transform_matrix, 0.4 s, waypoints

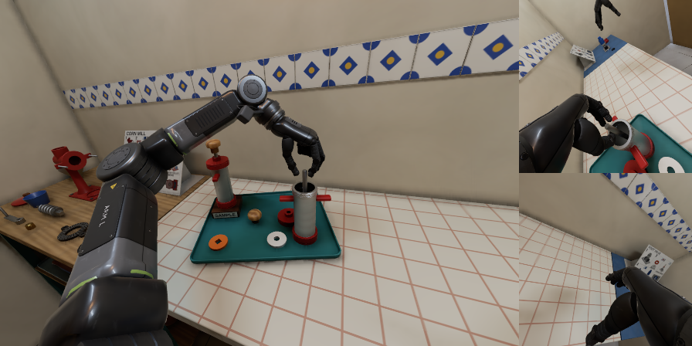R 528 -219 1140, -1 0 -100, 100 0 -1, 96, tips 15 -12 123, 21 106 124, 4 106 125, -13 107 122, -28 104 102. L 496 318 1076, 4 -7 -100, -47 88 -8, 21, tips 15 -29 125, 24 -65 125, 6 -64 125, -10 -41 58, -22 -40 53. Head 47 21. Camera 138 69 1301, 58 68 -46, 72 -69 -11
right matrix: -0.001 1.000 -0.005 0.528 1.000 0.001 -0.001 -0.219 -0.001 -0.005 -1.000 1.140; gripper: 0.096; thumb: 0.015 -0.012 0.123; index: 0.021 0.106 0.124; middle: 0.004 0.106 0.125; ring: -0.013 0.107 0.122; little: -0.028 0.104 0.102
left matrix: -0.879 -0.474 0.044 0.496 -0.476 0.876 -0.073 0.318 -0.004 -0.085 -0.996 1.076; gripper: 0.021; thumb: 0.015 -0.029 0.125; index: 0.024 -0.065 0.125; middle: 0.006 -0.064 0.125; ring: -0.010 -0.041 0.058; little: -0.022 -0.040 0.053
head: 0.813 0.369

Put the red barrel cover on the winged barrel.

right matrix: -0.003 1.000 -0.005 0.527 1.000 0.003 -0.001 -0.219 -0.001 -0.005 -1.000 1.140
left matrix: -0.887 -0.460 0.045 0.497 -0.462 0.884 -0.071 0.318 -0.007 -0.084 -0.996 1.109; gripper: 0.030; thumb: 0.015 -0.024 0.125; index: 0.024 -0.069 0.125; middle: 0.006 -0.069 0.125; ring: -0.010 -0.041 0.064; little: -0.021 -0.039 0.056
head: 0.805 0.369
